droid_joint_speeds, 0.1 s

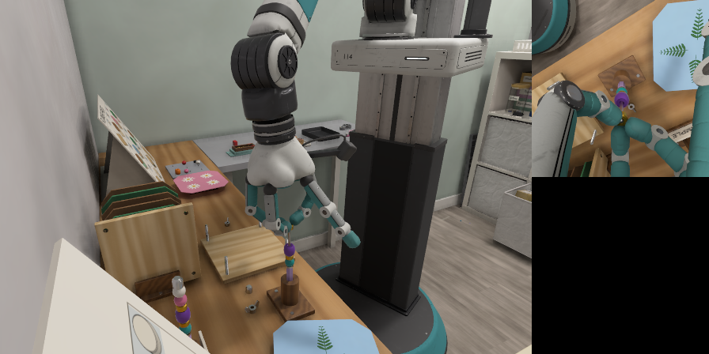R joints -12 60 75 8 49 22, 661 152 160, -10 9 -99, 96 -27 -12, 8, tips 0 -11 133, 107 -35 135, 8 10 132, -7 9 132, -108 -35 134. Torso joints 864. Camera 1028 454 444, -67 -64 -38, -68 73 -2

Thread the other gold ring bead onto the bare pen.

[0.00, 0.18, -0.07, 0.01, -0.11, -0.02, 0.97, 0.000, 0.000, 0.000, 0.000, 0.000, 0.000, 0.000, 0.000, 0.000, 0.000, 0.000, 0.000, 0.000, 0.000, 0.000, 0.000]
